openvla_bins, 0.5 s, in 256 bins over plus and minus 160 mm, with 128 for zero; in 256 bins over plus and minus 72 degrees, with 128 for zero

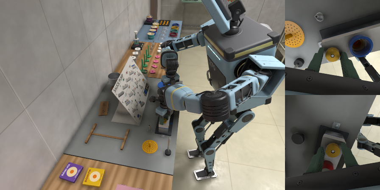R 190 -35 1307, 4 76 64, 96 -21 20, 40. L 127 148 1090, 3 77 64, 67 -49 56, 40. Base. Camera 916, -3 -77 -64

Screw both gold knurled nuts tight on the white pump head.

128 128 128 125 58 68 93 128 128 128 126 59 70 93 128 128 128
